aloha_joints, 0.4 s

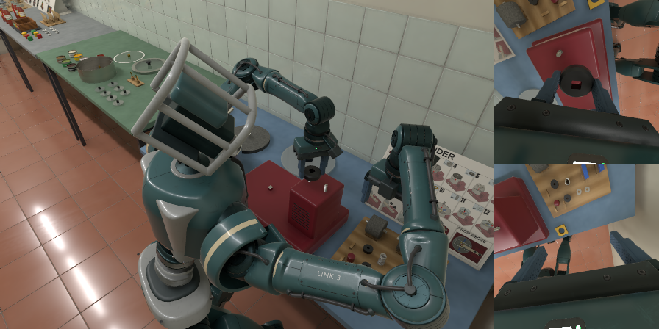R joints 125 57 -97 105 115 -106 40, 399 -269 348, -1 0 -100, 18 -98 0, 110. L joints 115 12 -92 98 115 -90 -21, 371 -22 296, 0 0 -100, -96 27 0, 54. Torso joints 327. Base. Camera -121 -587 952, 34 68 -65, 88 -47 -4
[2.014, 0.213, -1.603, 1.702, 2.012, -1.579, -0.361, 0.49, 2.176, 0.995, -1.698, 1.836, 1.999, -1.854, 0.703, 1.00, 0.327, 0.000, 0.000, 0.000]

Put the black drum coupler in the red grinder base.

[2.016, 0.212, -1.602, 1.703, 2.013, -1.580, -0.359, 0.40, 2.177, 0.998, -1.698, 1.839, 1.999, -1.854, 0.704, 1.00, 0.327, -0.002, 0.012, 0.230]
